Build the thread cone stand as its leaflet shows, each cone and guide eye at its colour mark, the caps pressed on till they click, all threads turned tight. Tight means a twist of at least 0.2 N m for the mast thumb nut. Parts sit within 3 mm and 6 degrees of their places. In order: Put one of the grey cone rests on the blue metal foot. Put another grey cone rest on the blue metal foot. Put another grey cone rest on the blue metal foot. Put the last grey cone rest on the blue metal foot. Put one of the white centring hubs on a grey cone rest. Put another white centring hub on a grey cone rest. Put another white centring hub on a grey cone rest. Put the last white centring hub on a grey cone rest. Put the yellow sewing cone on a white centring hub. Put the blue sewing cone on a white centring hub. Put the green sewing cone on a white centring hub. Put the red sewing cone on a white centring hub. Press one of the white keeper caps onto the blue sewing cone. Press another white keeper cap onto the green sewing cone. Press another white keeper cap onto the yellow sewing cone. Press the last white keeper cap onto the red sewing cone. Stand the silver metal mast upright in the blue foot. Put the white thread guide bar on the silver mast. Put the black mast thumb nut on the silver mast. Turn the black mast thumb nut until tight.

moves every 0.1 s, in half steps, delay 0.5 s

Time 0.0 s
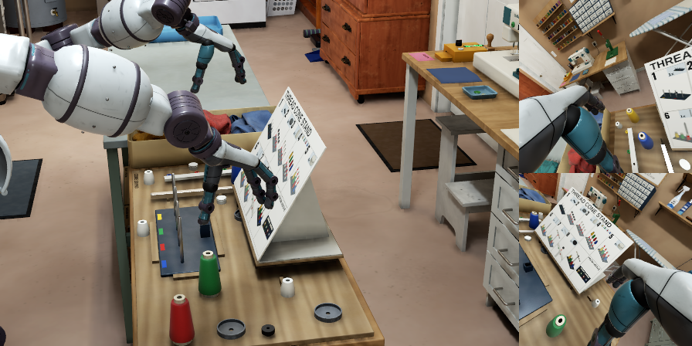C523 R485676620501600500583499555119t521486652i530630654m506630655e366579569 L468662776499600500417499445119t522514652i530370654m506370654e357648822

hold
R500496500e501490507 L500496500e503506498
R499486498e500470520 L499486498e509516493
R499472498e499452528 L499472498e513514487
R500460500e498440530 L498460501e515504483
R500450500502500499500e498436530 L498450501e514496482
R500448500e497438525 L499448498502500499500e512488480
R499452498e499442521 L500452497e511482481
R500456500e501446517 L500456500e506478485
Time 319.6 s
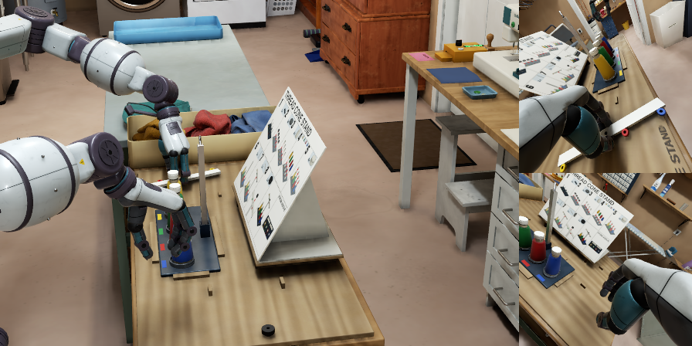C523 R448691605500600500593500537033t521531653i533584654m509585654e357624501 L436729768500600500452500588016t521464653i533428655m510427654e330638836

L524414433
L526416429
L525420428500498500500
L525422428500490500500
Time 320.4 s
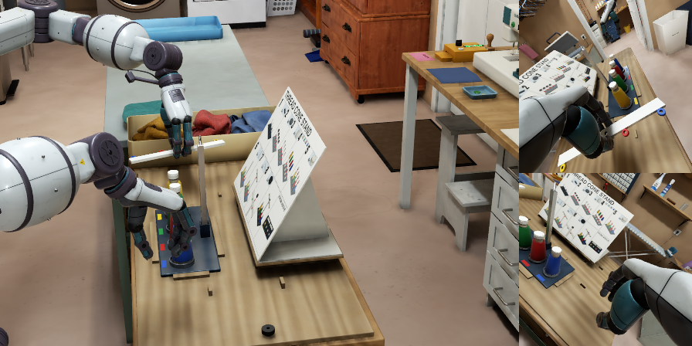C523 R448691605500600500593500537033t521531653i533584654m509585654e357624501 L441699752500600500452500588016t521464653i533428655m510427654e336631835

L517452446499462498500
L517454446500462500500
L518454445500462500500
L520454444500460500500e552462472
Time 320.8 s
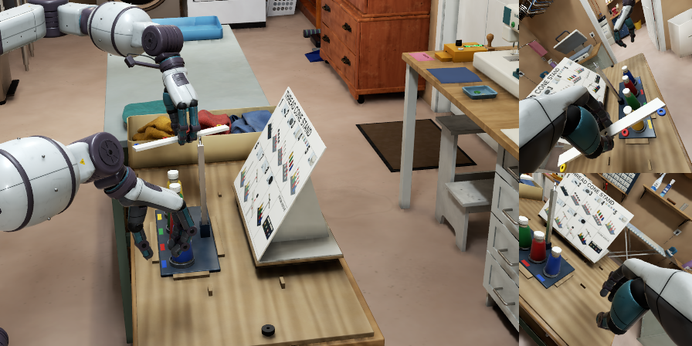C523 R448691605500600500593500537033t521531653i533584654m509585654e357624501 L446684738500600500442500581016t521464653i533428655m510427654e346626832

L520454444499460498500
L518454442500462500500
L517458444500462500500
L518458442500462500500
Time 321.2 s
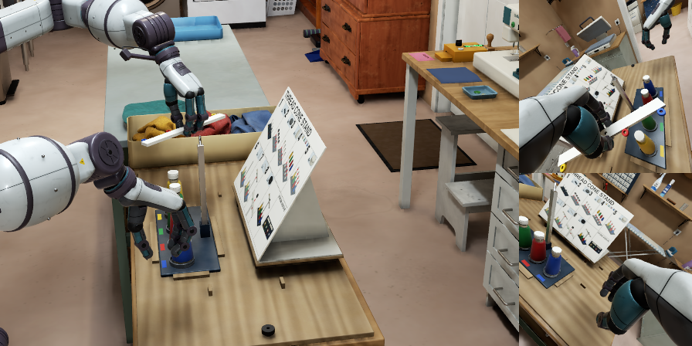C523 R448691605500600500593500537033t521531653i533584654m509585654e357624501 L450674726500600500421500562016t521464653i533428655m510427654e354620828

L520460441500462500500e567454443
L522462440500462500500
L520466438500462500500
L519480440501464502500
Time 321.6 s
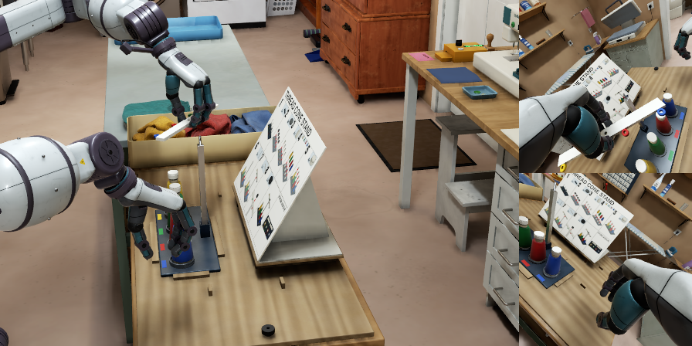C523 R448691605500600500593500537033t521531653i533584654m509585654e357624501 L454664715500600499407500537016t521464653i533428655m510427654e366613821

L518492448503470500500
L511508466502480499500
L505518486500488500500e518496478
L499514498500494500500
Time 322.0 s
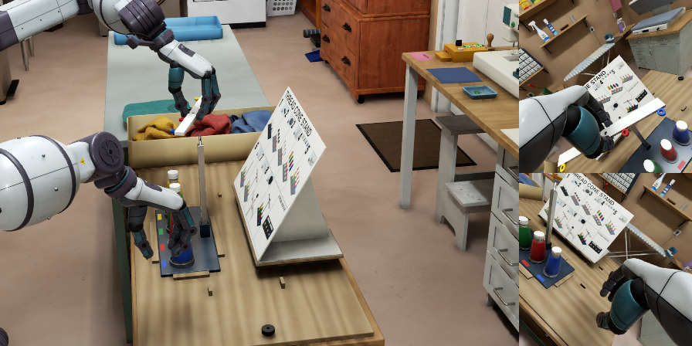C523 R448691605500600500593500537033t521531653i533584654m509585654e357623501 L458656703500600499400500509016t521464653i533428655m510427654e380604810

L498504501t505468489i498515494m498515493
hold
hold
hold
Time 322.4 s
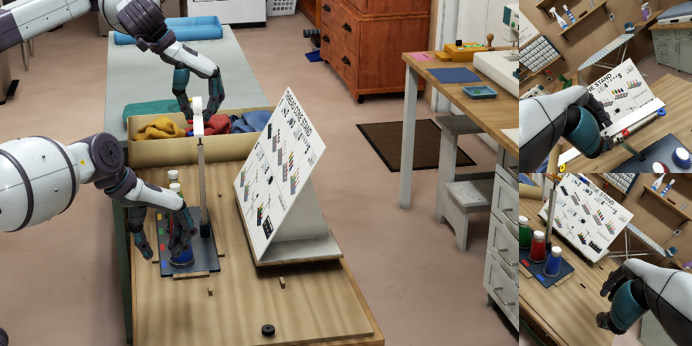C523 R448691604500600500593500537033t521531653i533584654m509585654e357623501 L462653692500600499401500487016t521464653i533428655m510427654e391600797

hold
hold
L500500500
L500504497501496502500
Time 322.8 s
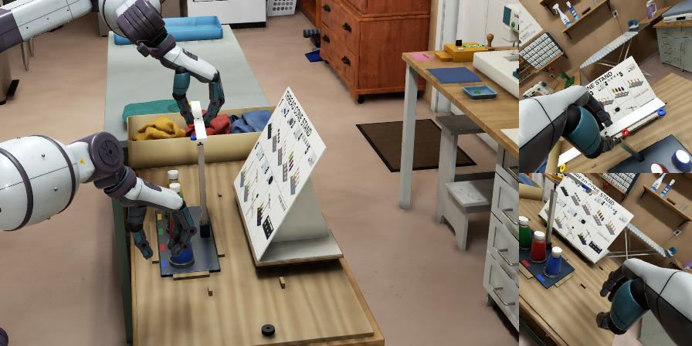C523 R448691605500600500593500537033t521531653i533584654m509585654e357623501 L462655692500600499401500485016t521464653i534428655m509427654e392600796

L500510497504492502500
L502514496504492502500
L501514494503492500500
L500518497
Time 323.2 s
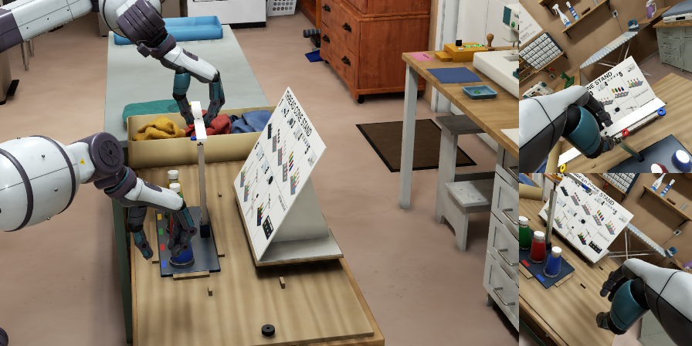C523 R448691605500600500593500537033t521531653i533584654m509585654e357623501 L462655692500600499401500485016t521464654i534428655m509427654e392600796

L499520498
L498522501
L498520501
L500518500
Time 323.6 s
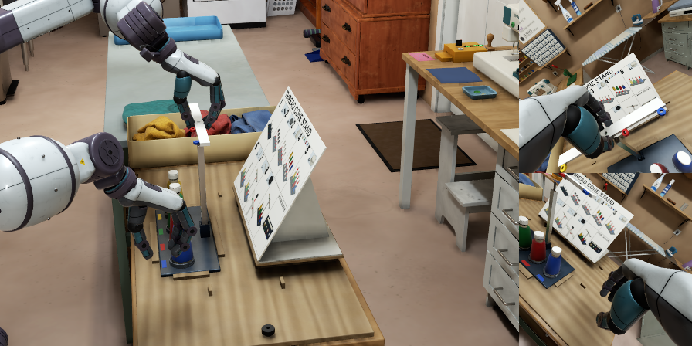C523 R448691605500600500593500537033t521531653i533584654m509585654e357623501 L462658691499600501402499480016t521464654i534428655m509427654e394600794

L502516499
L500516500
L500516500
L500516503
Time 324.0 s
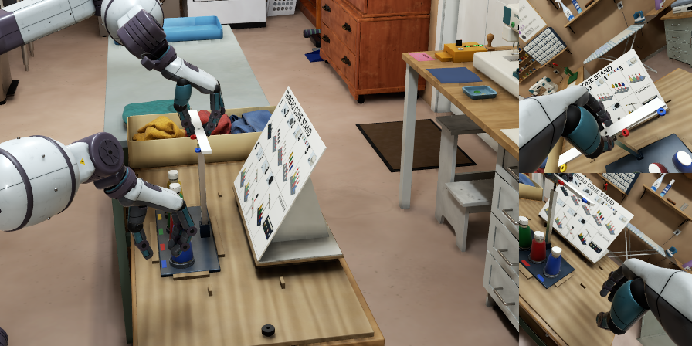C523 R448691605500600500593500537033t521531653i533584654m509585654e357623501 L462662691499600502402499478016t521464654i534428655m509427654e395602793

L500514503
L501514502501502502500
L500512500
hold
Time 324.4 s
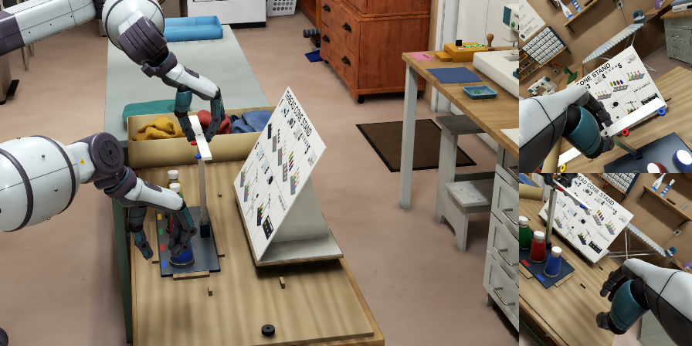C523 R448691605500600500593500537033t521531653i533584654m509585654e357623501 L462665691499600502402500479016t521464654i534428655m509427654e396604793

L500502500
hold
hold
hold
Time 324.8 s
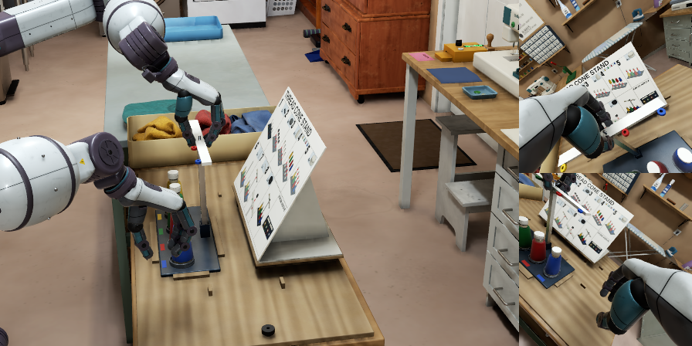C523 R448691605500600500593500537033t521531653i533584654m509585654e357623501 L462669691498600502402499479016t521464654i534428655m509427654e396606793

hold
L500502500
hold
L500504500
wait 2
L500500500t503476493i498511496m499511495
Lt501492498i499504499m500504498
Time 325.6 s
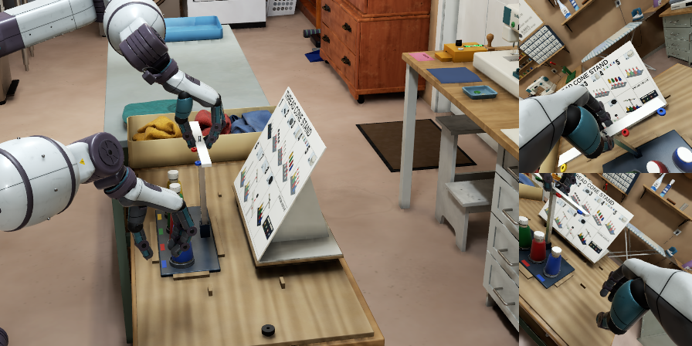C523 R448691605500600500593500537033t521531653i533584654m509585654e357623501 L462669691499600502402499479016t521464654i534428655m509427654e396606793

Lt500501500i500499500m500499500
hold
Li500499500m500499500
Lt500500499i500499500m500499500
Lt500502500i500497500m500497500
Lt500505500i500491500m500491500
Lt501508500i499488500m500489500
Lt501505500
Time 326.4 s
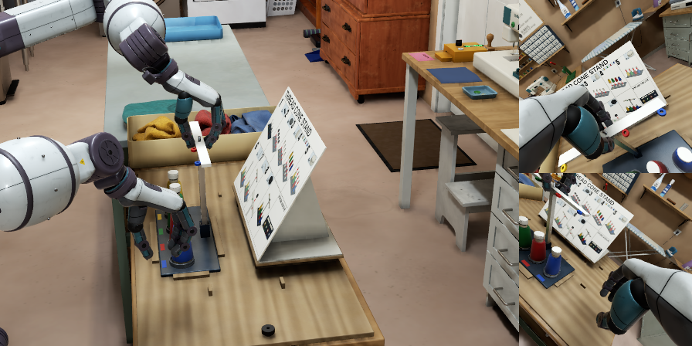C523 R448691605500600500593500537033t521531653i533584654m509585654e357623501 L462669691498600502402499479020t521466654i534426655m509425655e396606793

Lt501501500
Lt500498500i500499500
L500496500
L500474500t500498500
L500450503
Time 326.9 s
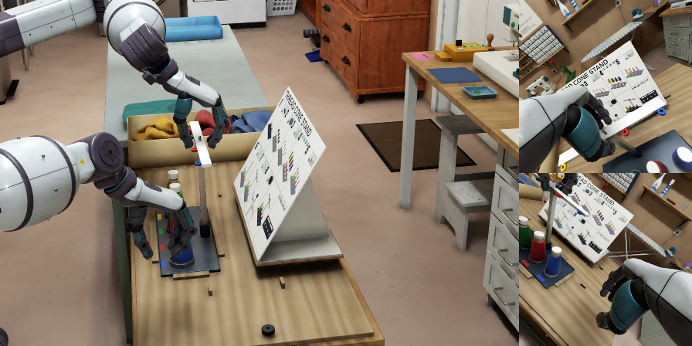C523 R448691605500600500593500537033t521531653i533584654m509585654e357623501 L462669691498600502402499479036t521472654i534416655m509416655e396606793

L493440511499502498500
L486446524499504498500e473476524
L474466551500506500500e453482547
L462484575498506501500e433500570
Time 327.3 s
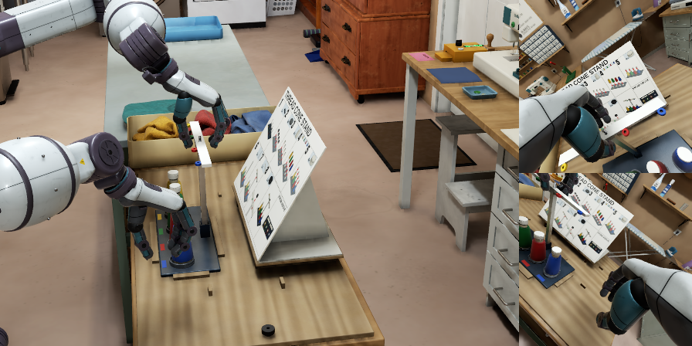C523 R448691605500600500593500537033t521531653i533584654m509585654e357623501 L462668691498600502402499479037t521471654i534414655m509414655e396606793

L453504590498508501500e418520584
L450514595500508500500e410526586
L450522595500508500500e405530579
L453528593498508501500e400530573
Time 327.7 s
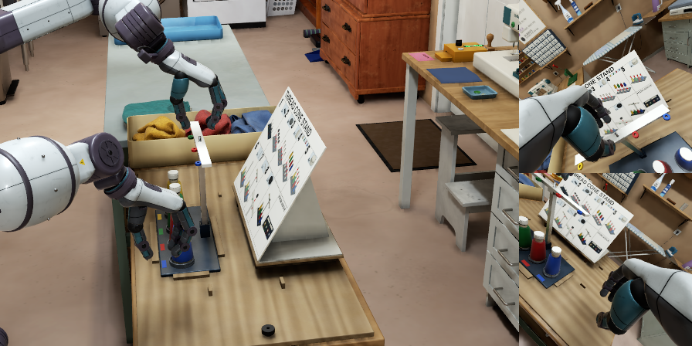C523 R448691605500600500593500537033t521531653i533584654m509585654e357623501 L460657695499600502402500481036t522470654i534414655m509414655e393602796

L453534590498508501500e395534570
L453534590500508500500e391532565
L452538591500508500500
L453540590498508501500
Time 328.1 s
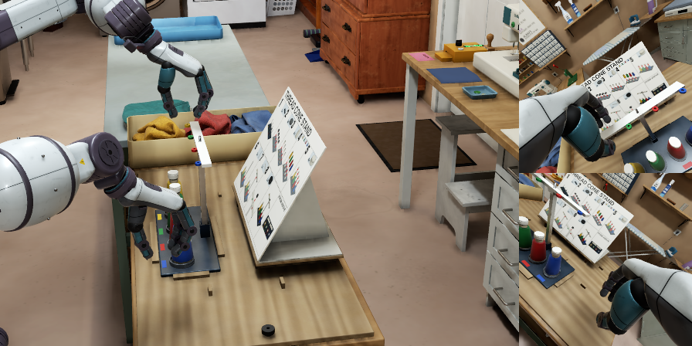C523 R448691605500600500593500537033t521531653i533584654m509585654e357623501 L450658713500600501401500487036t522470654i534414655m509414655e377604812

L455544588498508501500
L456546587500508500500
L457552584500508500500
L457556582500508500500
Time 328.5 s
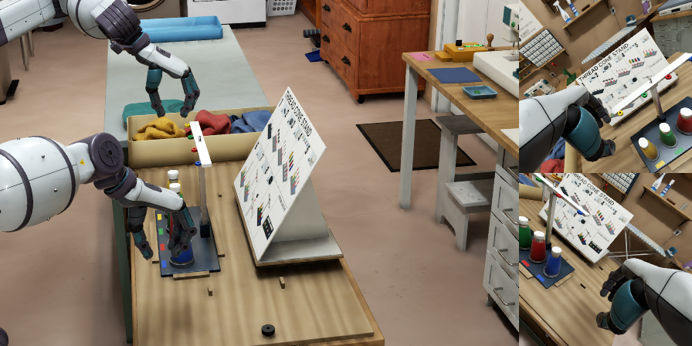C523 R448691605500600500593500537033t521531653i533584654m509585654e357623501 L440665733500600501400500493036t522470654i534414655m509414655e354611827

L459560575500508500500
L466562564500508500500
L478554543498506501500
L490538523
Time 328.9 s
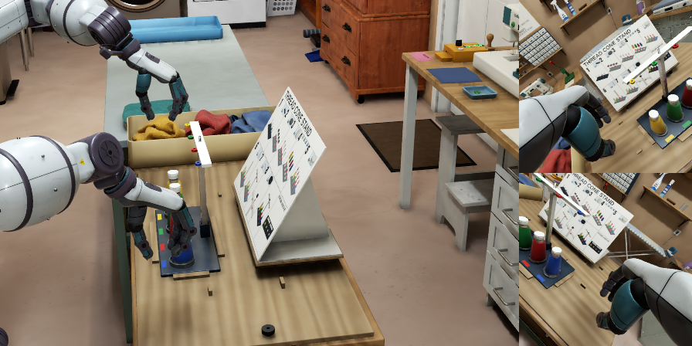C523 R448691605500600500593500537033t521531653i533584654m509585654e357623501 L431675751500600500400500499036t522470654i534414655m509414655e329620836

L498520507
L500508500500500500500
hold
hold
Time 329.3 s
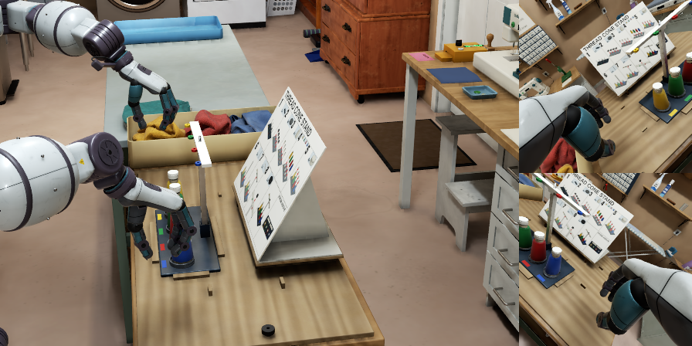C523 R448691605500600500593500537033t521531653i533584654m509585654e357623501 L423687766500600500400500505036t522470654i534414655m509414655e308626839

R522506493t500498500i500502500m500502500
R550514486t500497500i500503500m500503500
R575524479
R589528474
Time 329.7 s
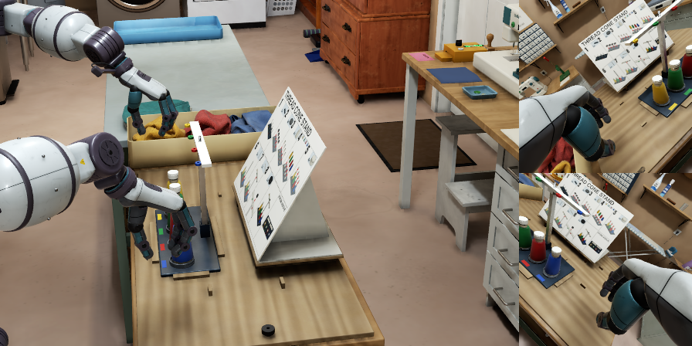C523 R448691605500600500593500537033t521531653i533584654m509585654e357623501 L422691767500600499400500506036t522470654i534414655m509414655e304627839

R595532472
R593534473e553486522
R593536473e554486527
R593538473e555490528
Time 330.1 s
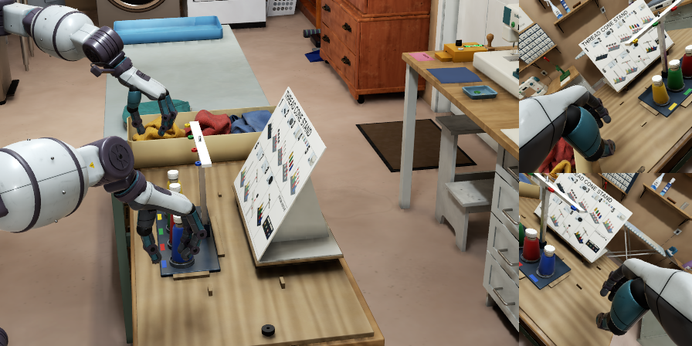C523 R454693603500600500593500537037t521529653i533586654m509587654e360623502 L422691767500600499400500506036t522470654i534414655m509414655e304627839

R589546474e553496529
R586552474e556500533
R574558478
R558562483
